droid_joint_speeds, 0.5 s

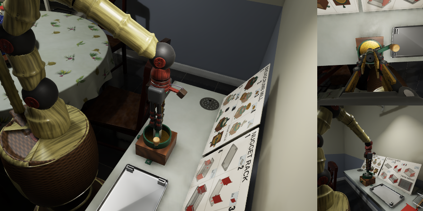R joints 54 -5 24 104 0 56 -165, 301 -377 1028, 1 -1 -100, -93 -36 0, 26. Torso joints 147. Base. Camera -180 -825 1682, 55 51 -66, 71 -70 5

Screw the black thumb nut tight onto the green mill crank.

[0.00, 0.00, 0.00, 0.00, 0.00, 0.00, 1.83, 0.87, 0.000, 0.000, 0.000, 0.000]
